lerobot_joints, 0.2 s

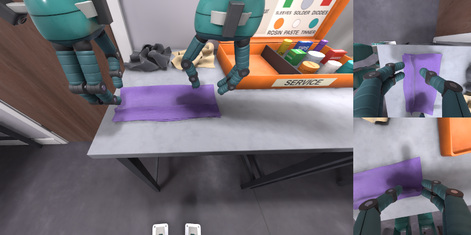R joints 99 44 -99 108 -89 65 1, 399 -72 57, 1 0 -100, -15 -99 0, 38, tips 0 -28 145, 12 27 147, -12 27 147. L joints 107 52 -109 119 -88 58 84, 365 121 69, 0 0 -100, 100 -1 0, 30, tips 0 24 145, 12 -23 147, -12 -23 147. Torso joints 484. Base. Head 0 52. Camera 183 0 213, 61 0 -79, 0 -100 0
{"right_j1.pos": 99.5, "right_j2.pos": 43.9, "right_j3.pos": -98.9, "right_j4.pos": 107.6, "right_j5.pos": -88.7, "right_j6.pos": 64.7, "right_j7.pos": 1.4, "right_grip.pos": 30, "right_thumb_x.pos": 0.0, "right_thumb_y.pos": -28.3, "right_thumb_z.pos": 145.3, "right_index_x.pos": 11.5, "right_index_y.pos": 27.1, "right_index_z.pos": 146.8, "right_middle_x.pos": -11.5, "right_middle_y.pos": 26.7, "right_middle_z.pos": 146.8, "left_j1.pos": 106.6, "left_j2.pos": 52.4, "left_j3.pos": -108.6, "left_j4.pos": 119.2, "left_j5.pos": -87.8, "left_j6.pos": 57.7, "left_j7.pos": 83.8, "left_grip.pos": 24, "left_thumb_x.pos": 0.0, "left_thumb_y.pos": 24.0, "left_thumb_z.pos": 145.3, "left_index_x.pos": 11.5, "left_index_y.pos": -23.2, "left_index_z.pos": 146.7, "left_middle_x.pos": -11.5, "left_middle_y.pos": -22.8, "left_middle_z.pos": 146.8, "t1.pos": 484.1, "forward.pos": 0.0, "left.pos": 0.0, "turn_left.pos": 0.0, "pan.pos": -0.1, "tilt.pos": 52.1}

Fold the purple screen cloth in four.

{"right_j1.pos": 98.3, "right_j2.pos": 43.0, "right_j3.pos": -99.1, "right_j4.pos": 105.9, "right_j5.pos": -89.4, "right_j6.pos": 64.3, "right_j7.pos": -8.4, "right_grip.pos": 30, "right_thumb_x.pos": 0.0, "right_thumb_y.pos": -28.4, "right_thumb_z.pos": 145.3, "right_index_x.pos": 11.5, "right_index_y.pos": 27.2, "right_index_z.pos": 146.7, "right_middle_x.pos": -11.5, "right_middle_y.pos": 26.9, "right_middle_z.pos": 146.7, "left_j1.pos": 106.6, "left_j2.pos": 52.4, "left_j3.pos": -108.6, "left_j4.pos": 119.2, "left_j5.pos": -87.8, "left_j6.pos": 57.7, "left_j7.pos": 83.8, "left_grip.pos": 24, "left_thumb_x.pos": 0.0, "left_thumb_y.pos": 23.9, "left_thumb_z.pos": 145.3, "left_index_x.pos": 11.5, "left_index_y.pos": -23.5, "left_index_z.pos": 146.6, "left_middle_x.pos": -11.5, "left_middle_y.pos": -23.3, "left_middle_z.pos": 146.9, "t1.pos": 484.1, "forward.pos": 0.0, "left.pos": -0.1, "turn_left.pos": 0.0, "pan.pos": -0.1, "tilt.pos": 52.1}
